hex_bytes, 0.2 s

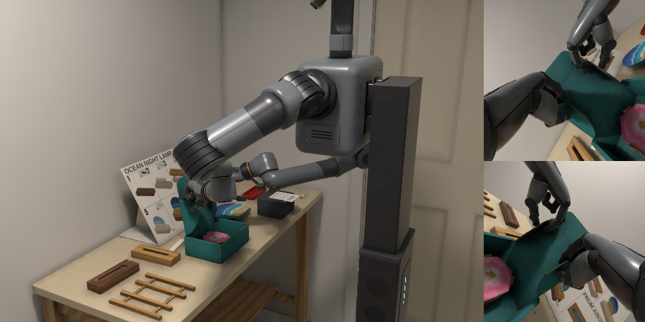R -114 599 1564, -52 83 19, -85 -50 -16, 12, tips 16 32 123, 25 61 124, 6 62 124, -13 42 58. L -175 590 1457, -46 82 34, 36 52 -77, 13, tips 15 -34 123, 25 -62 124, 6 -64 124, -13 -42 58. Base. Camera 762, -1 29 96, 100 2 0

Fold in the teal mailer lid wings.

7C07AF7F97E98D7685DA68008008008008008008008008008008008007BE83A80881888F952D7C7FC8038018008008008007FB806800800800800800800
